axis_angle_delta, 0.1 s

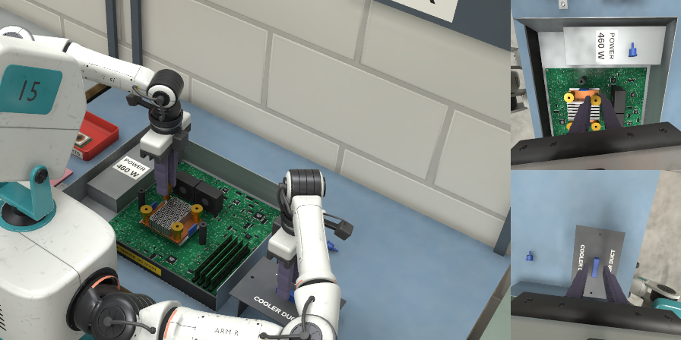R 378 -356 81, 0 0 -100, -100 -3 0, 35. L 453 16 70, 0 0 -100, 99 17 0, 23. Base. Camera -529 -819 1265, 64 40 -66, 58 -81 7

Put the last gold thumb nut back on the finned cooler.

right position: 0.0 0.0 0.0; rotation: 0.63 -0.45 0.63 0.1
left position: 0.0 0.0 -0.3; rotation: -0.19 -0.05 0.98 0.3; gripper: 0.0
base: 0.0 0.0 0.0
